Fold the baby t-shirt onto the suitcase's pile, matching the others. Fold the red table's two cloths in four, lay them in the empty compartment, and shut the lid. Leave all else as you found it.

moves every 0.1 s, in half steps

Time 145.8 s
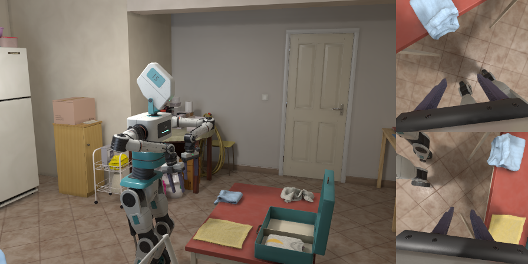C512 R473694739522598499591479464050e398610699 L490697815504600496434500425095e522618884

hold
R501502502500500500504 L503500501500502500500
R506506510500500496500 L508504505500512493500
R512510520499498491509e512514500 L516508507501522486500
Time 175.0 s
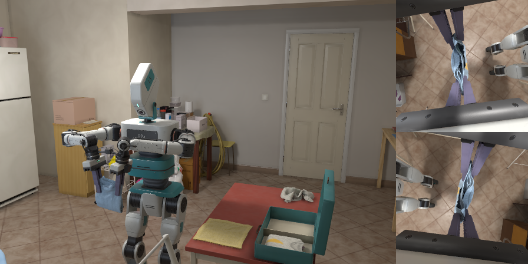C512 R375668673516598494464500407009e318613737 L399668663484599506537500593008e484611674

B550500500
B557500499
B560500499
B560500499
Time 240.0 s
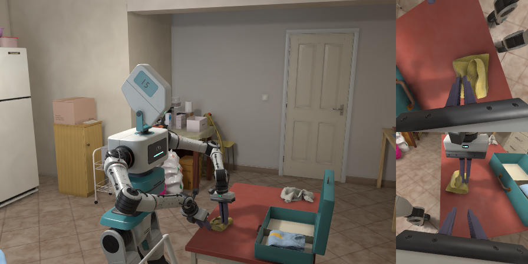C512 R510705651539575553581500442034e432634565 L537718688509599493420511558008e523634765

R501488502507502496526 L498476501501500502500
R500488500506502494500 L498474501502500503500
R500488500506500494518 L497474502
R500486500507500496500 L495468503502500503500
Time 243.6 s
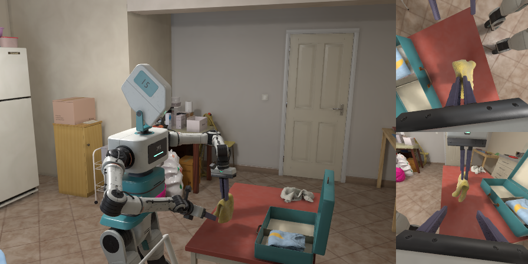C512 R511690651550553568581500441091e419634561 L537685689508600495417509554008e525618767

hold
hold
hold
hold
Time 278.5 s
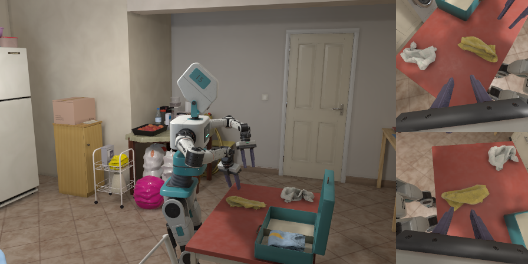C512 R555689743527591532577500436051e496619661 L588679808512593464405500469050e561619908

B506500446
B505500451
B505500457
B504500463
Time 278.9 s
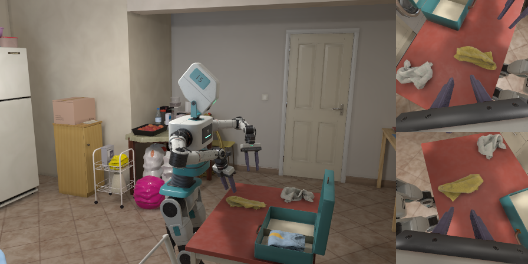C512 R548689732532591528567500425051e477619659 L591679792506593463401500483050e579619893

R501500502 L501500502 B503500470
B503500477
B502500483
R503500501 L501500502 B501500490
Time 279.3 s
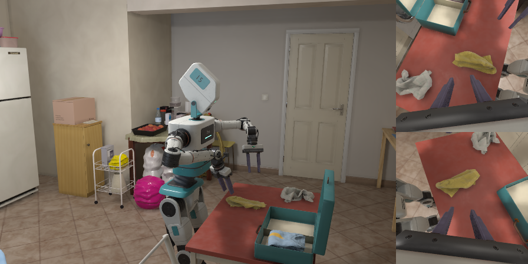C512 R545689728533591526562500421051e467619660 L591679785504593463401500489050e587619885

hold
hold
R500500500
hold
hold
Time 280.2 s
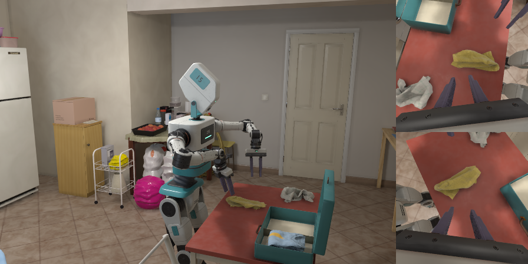C512 R547692733529593520555501417051e484621661 L594684780500595469400501502040e592621874

R513530544492518514500 L519544465515530498500
R513530544492518514495 L520544464515530498495
R515532544492518514500 L523544465516530495500
R514530543492518514500 L520542464514528496500
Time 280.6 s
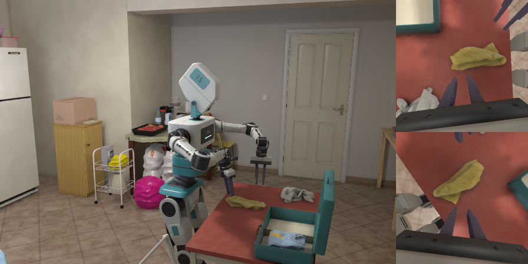C512 R551700744520598509541500409031e506626670 L599695771495598483404500529030e596624857

R509528534494518513500 L515540470511524495500
R507528526497518511500e545514536 L508536474509522495500
R506528522498516508500 L505534478507520496500
R506528522498516508500 L504536479505518497496
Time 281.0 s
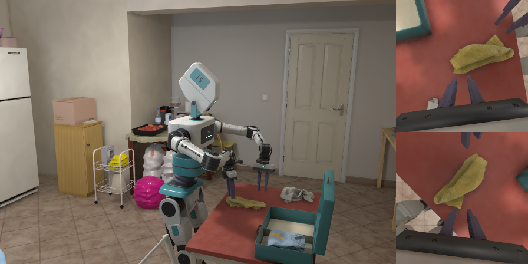C512 R553707750512599504528500404031e518629678 L601704765495600492411500545030e597627845

R506528522497516511500 L504536479504518495500
R507524519497516511500 L504532479504518495500e497506460
R503514512 L503520486503512498500
hold
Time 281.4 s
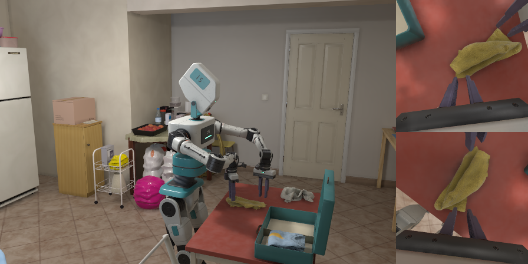C512 R554712754505600501518500402031e523633684 L602711761497600496417500556026e596629837

R500500500
hold
hold
hold
R501512502499500503500 L501514502503496498503
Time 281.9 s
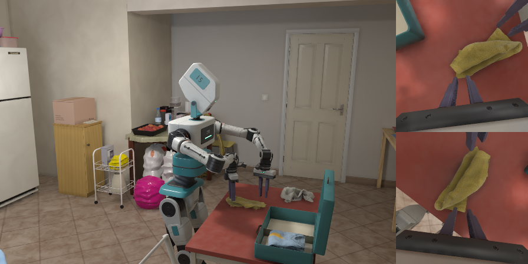C512 R554712754505600501518500402031e523633684 L602711761497600496417500556026e596629837

R502524503499500505500 L502530503505494497504
R502528503500500507500 L503536505507492496500
R502526503499500505500 L503532505504492495500
R501524502 L501524502502496496500
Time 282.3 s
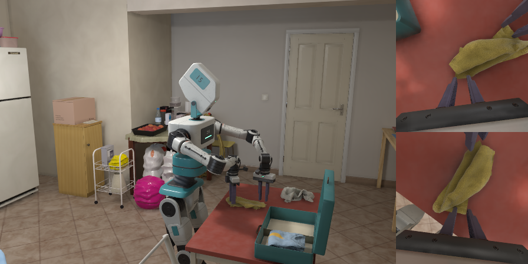C512 R554717755501600500518500402031e524636687 L602717762500600499414500551030e595632835

R500520500 L500520500
R500518500 L499518498
R500518500 L499518498
hold
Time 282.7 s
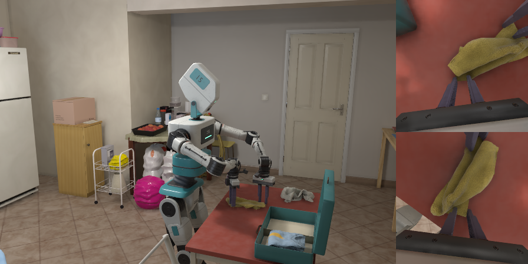C512 R554722755500600500518500402031e524639688 L602722762501600500414501551030e594634834

hold
hold
R500504500 L501502502
R500506500 L501504502
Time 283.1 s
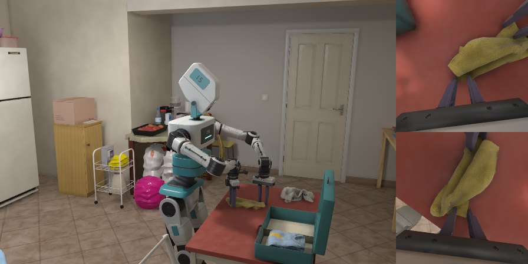C512 R554722755501600500518500402031e524639688 L602722762501600500414501551030e594634834

R500508500 L500506500
R500510500 L500506500
R500512500 L500506500
L500508500
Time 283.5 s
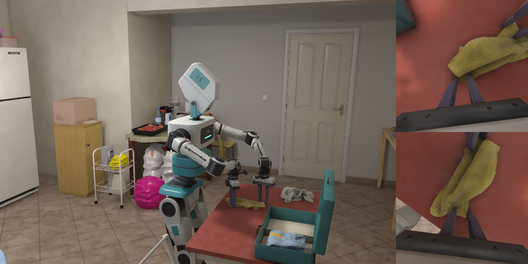C512 R554722755501600500518500402030e524639688 L602723762501600500414501551029e594635834

R499508498499502503500
hold
R500508500498500501496 L500508500500500500496
hold
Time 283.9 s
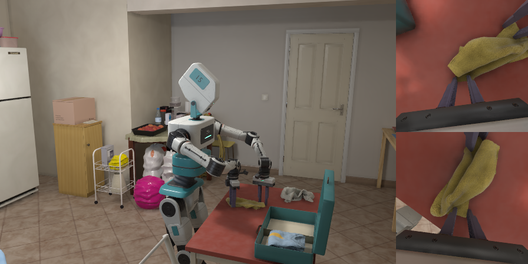C512 R554722755500600501518501402030e524639688 L602723762501600500414501551030e594635834

hold
hold
R500506500
R499506498498500501497
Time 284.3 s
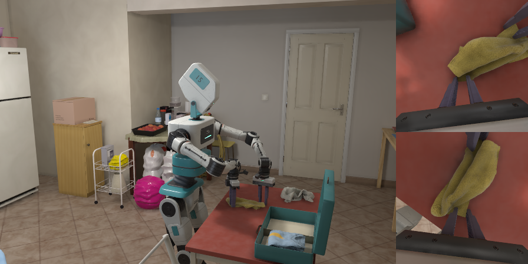C512 R554722755500600501518501402024e524639688 L602723762500600500414501551026e594635834

hold
hold
R499508498498502501497 L498506501500500500496
hold
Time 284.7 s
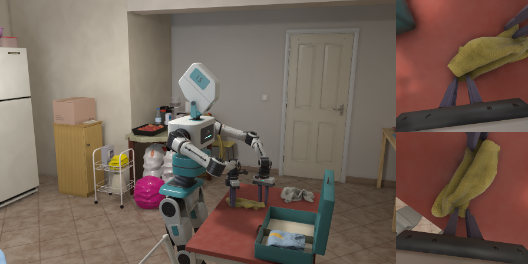C512 R554722756500600501517501402021e524639688 L602723762500600500414501551025e594635834

R499508498498500501500 L498508501
hold
L501508502500500500497
hold
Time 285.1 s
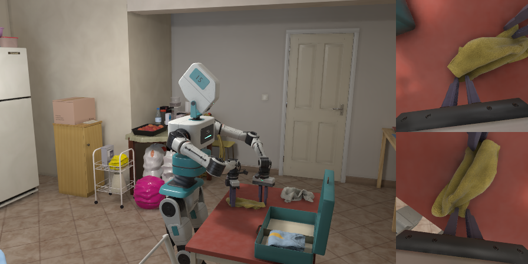C512 R554722756500600501518501402021e524639688 L602723762500600499414501551020e594635834

R499508498498500501497 L501508502502500499497
L499508503
hold
hold
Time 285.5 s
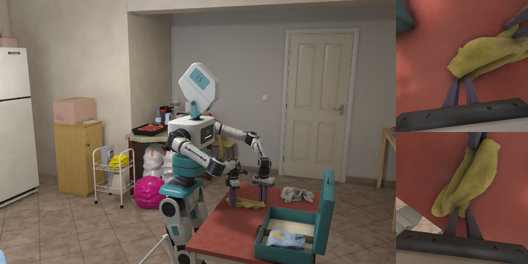C512 R554722756501600501518501402018e524639688 L602723762501600500414501551017e594635834

hold
R499508498498500501497
hold
hold
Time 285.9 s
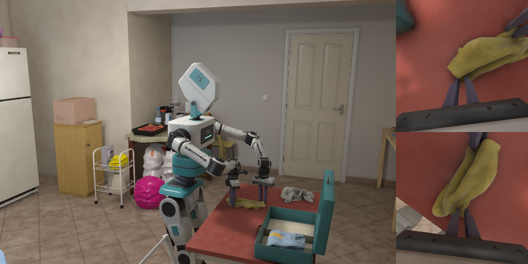C512 R554722756501600501518501402015e524639688 L602723762501600500414501551017e594635834

R499510498498500501497 L499508503501500502496
hold
R499508498
hold
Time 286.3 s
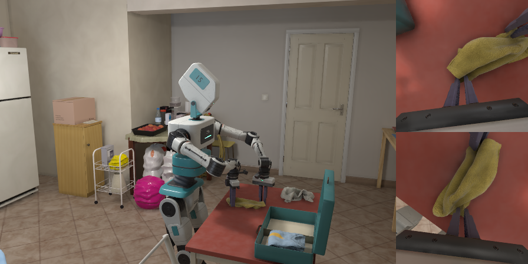C512 R554722756501600501518500402012e524639688 L602723762500600500414500551014e594635834

L499510503
hold
R499510498498502501497 L499508503500500500496
hold
R497508499 L499508503502500499497
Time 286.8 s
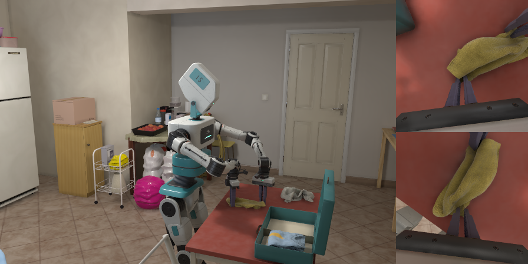C512 R554722756501600500517500401012e524639688 L602723762500600500414500551006e594635834

hold
R502500499500500500500 L502502499500500500504
hold
hold
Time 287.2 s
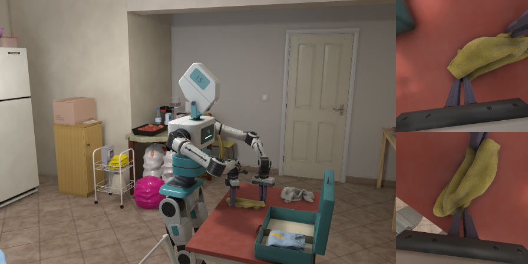C512 R554722756501600501517501402009e524639688 L602723762500600500414501551009e594635834

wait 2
R500504500500500500497 L500502500500500500497
L500504500
hold
R500506500 L500506500
L501506502500500500503
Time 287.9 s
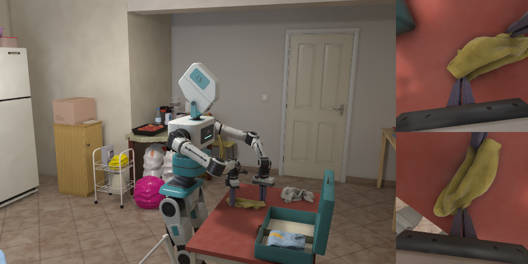C512 R554722756501600501517501402005e524640688 L602723762501600500414501551005e594635834

hold
L500506500500500500495
hold
R499506498498500501490
hold
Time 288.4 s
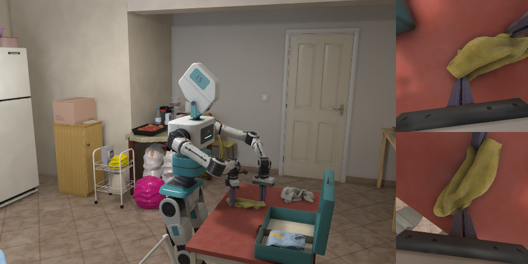C512 R554722756501600500517500402005e524640688 L602723762501600499414501551003e594635834

hold
hold
hold
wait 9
R503492493 L500488500501500502500
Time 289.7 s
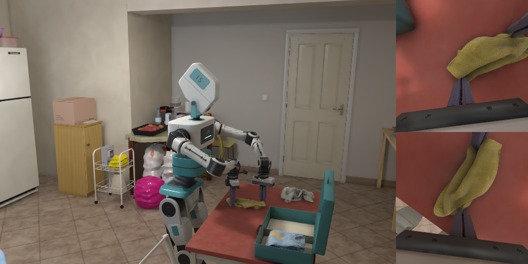C512 R554722756501600500518500402004e524640688 L602723762501600499414501551003e594635834

R505480490499500503500 L500472496
R508474490 L500460493
R508470490 L499456494502498499500
R512462481499494498500 L506446494501490497500
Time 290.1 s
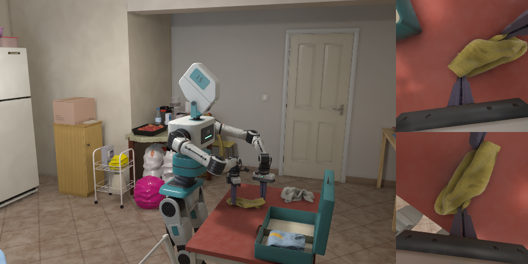C512 R556717754500600500518500402004e524637687 L602715761500600500414500550003e595631834

R518456472498486497500 L510438494498482497500
R521452469498484497500 L513434494497478495500
R520452471498484497500 L511434495496478493500e507462503
R522452470497484495500 L510432494496478493500
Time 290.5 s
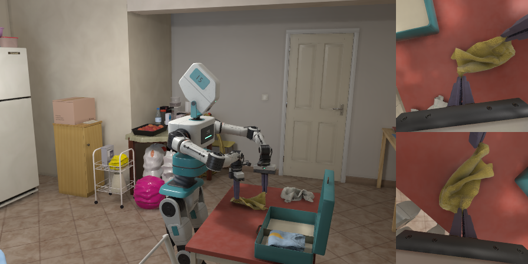C512 R560708749503600499527498404004e522630683 L604702760504600498408504539003e596624835

R522452470496482493500 L511436495496476493500
R517456478494482494500 L507448503496474493500
R512462488495482496500 L501460513494472494500
R512462493494482494500 L498468520492470495500
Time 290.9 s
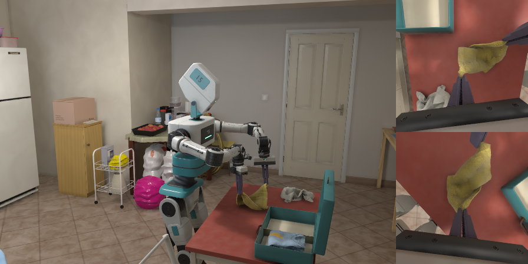C512 R564697743508600497541494409004e521623680 L606689760510599496402511518003e597619838

R512462493494482494500e500470496 L497468518492470495500
R512462493494482494500e501466497 L496466516492472495500
R512462493494482494500 L497468518492470495500
R510462494494482494500 L496468521492470495500
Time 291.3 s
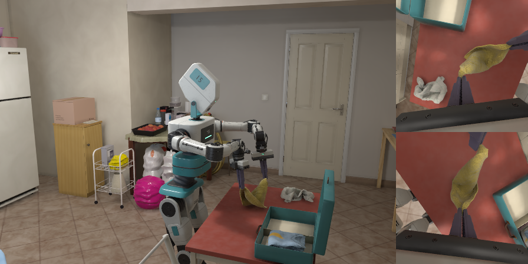C512 R567688741513599494552488416004e521617680 L605681764516598492401515494003e598616845

R512460493494482494500 L498466520492470495500
R511460491494482494500 L497466518492470495500
R511462491494482494500 L497468518492470495500e499478517
R512462493494482494500 L498466520492470495500
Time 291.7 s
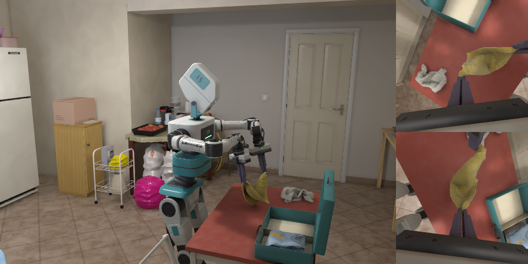C512 R569679740519598492563482424004e520612679 L604674769522597490406518471003e598612850

R511462495494480494500 L495468519492472495500
R510468497494482494500 L491476520491470496500
R508476498492482495500 L484482519489468497500
R506478499491482496500 L481486519488468500500
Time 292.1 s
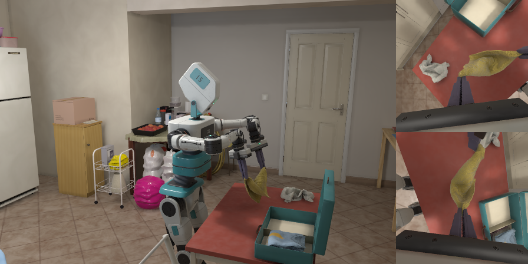C512 R571672739524597490572476435004e520608679 L602668773527596489416518448002e597610854

R505478501492482495500 L481486519487468501500
R507478503492482495500 L481486519486468499500
R505478501491484494500 L481486519487468498500
R505478501491484494500 L481486519488468500500
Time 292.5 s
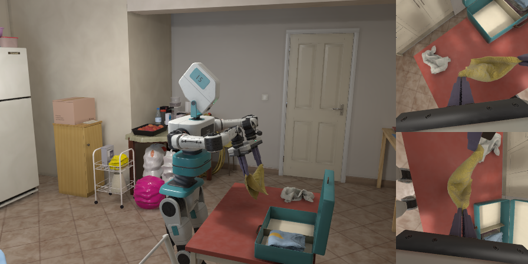C512 R572667739529595487578469446004e520605680 L598665777531594486431512428002e597610859

R507476500492482495500 L481484519488468500500
R507478500491482496500 L482484520487468498500
R507478500491482496500 L483486518487468498500e496488509
R507478500491482494500 L481486519488468500500
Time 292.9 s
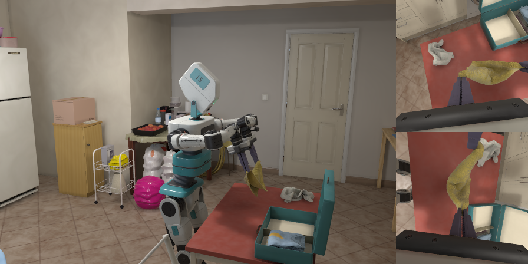C512 R574662739534593486584463460004e520602680 L594661781535592485451504413002e596608862

R504478500492484495500 L483486518488470500500
R503486501 L490490511493480500500
R503496501497496499500
hold
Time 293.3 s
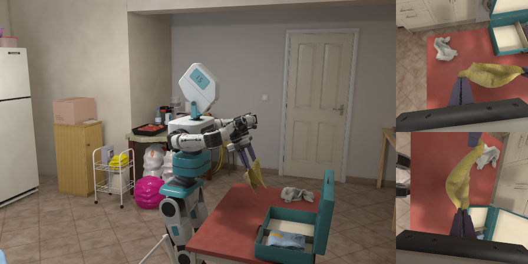C512 R575659739537592485586460467004e519600680 L591659784538591485464500407002e596607862

hold
hold
hold
hold
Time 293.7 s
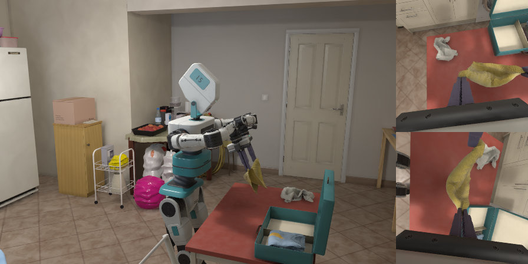C512 R575659739537592485586460468004e519600680 L592659784538592485464500407002e596607862

hold
hold
hold
hold
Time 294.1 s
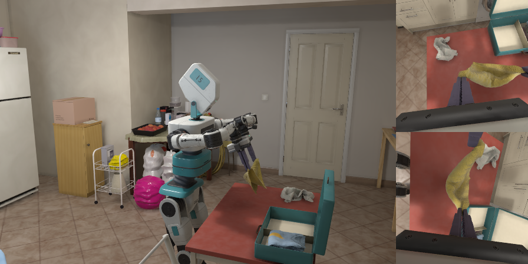C512 R575659739537592485586460468004e519600680 L592659784538592485464500407002e596607862

hold
hold
hold
hold
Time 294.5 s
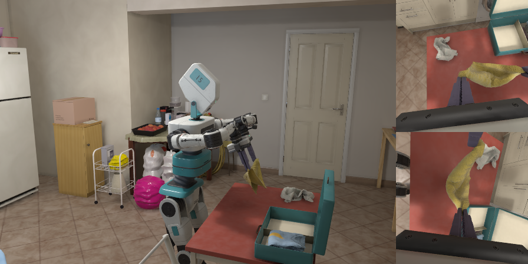C512 R575659739537592485586460468004e519600680 L592659784538592485464500407002e596607862

hold
hold
R499482503499500494500 L501516502502506503500
R499466505498500489500 L502530503506512506500
R499460505495500489500 L500536504508514505500
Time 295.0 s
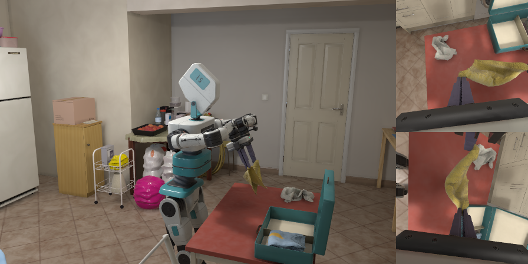C512 R575657739540590484584457468004e519598681 L592662784535592486461501408002e596609863

R499460505495500489500e497470507 L500536504508514505500
R501460506495500489500 L502536503509514506500
R501462506495500489500 L500534504509514506518
R499466505495500489500 L502526503508518505500
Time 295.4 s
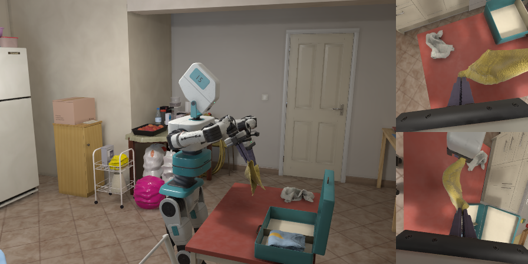C512 R575647741548585481580448469004e519593682 L592671785529595488450505413002e596613864

R499470505497500490500 L502520503508520502538
R499472505497500490500 L501516506508522502500
R500474507497500490500 L501516506505522501535
R501480509 L502514515496522498500
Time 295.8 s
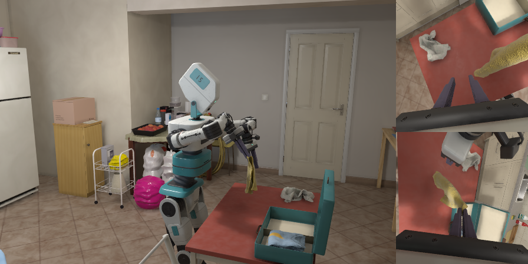C512 R574641742555581479576442470004e519589684 L592675786526596489437508423045e595614866

R502488508498500497500 L502510522485524495505
R502490508500500496500 L501508525481524493500
R502492508500500496500 L501508525481524493505
R504492507498500497500 L500508523480524494500
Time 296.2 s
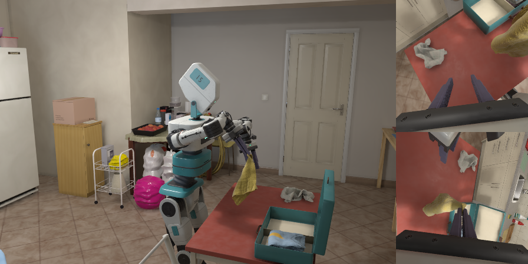C512 R575638744557580479574440471004e519588685 L593677791527592473424503435055e588618884

R504492507498500497500 L498508524480524494505
R502490508498500497500 L499506526481524493500
R502490508500500496500 L499506526481524493505
R502492508500500496500 L498508524480524494500
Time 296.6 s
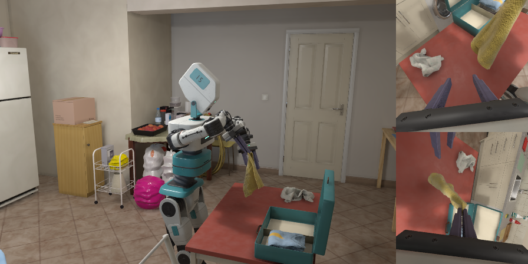C512 R576636746558578478573438471004e520586687 L593678797525585454413499451065e574619903

R503492510498498497500 L497508525480524494505
R503490510497500495500 L498506527481524493500
R504490507 L498506527481526493505
R503492505498500497500 L498506524481526493500
